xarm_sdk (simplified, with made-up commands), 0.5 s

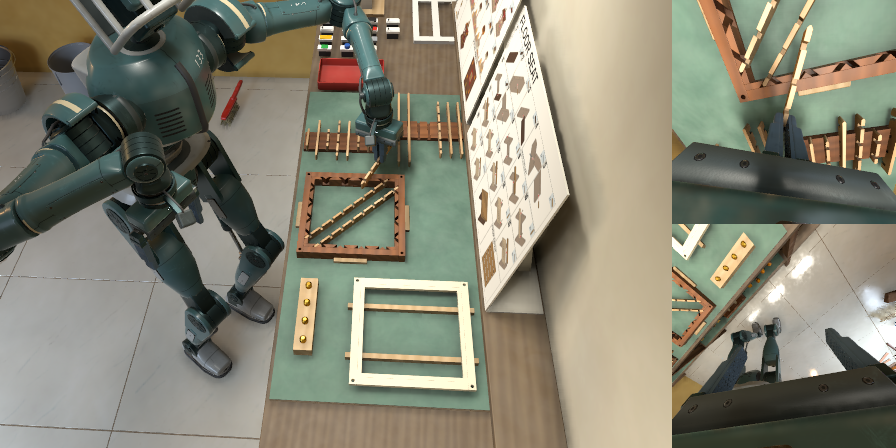R 360 -298 1188, 0 0 -100, 0 -100 0, 110. L 444 301 925, 6 2 -100, -100 -7 -6, 5. Base. Camera 972 -673 2057, -35 51 -79, 84 55 -2
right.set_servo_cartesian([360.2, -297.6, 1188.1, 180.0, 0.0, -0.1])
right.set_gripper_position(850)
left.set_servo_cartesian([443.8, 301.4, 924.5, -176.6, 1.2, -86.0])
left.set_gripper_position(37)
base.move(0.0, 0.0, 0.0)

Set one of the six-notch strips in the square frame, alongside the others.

right.set_servo_cartesian([360.3, -297.8, 1187.7, 180.0, 0.0, -0.1])
left.set_servo_cartesian([421.8, 185.1, 924.3, -179.2, 0.4, -100.9])
left.set_gripper_position(0)
base.move(-0.1, -0.3, 0.0)
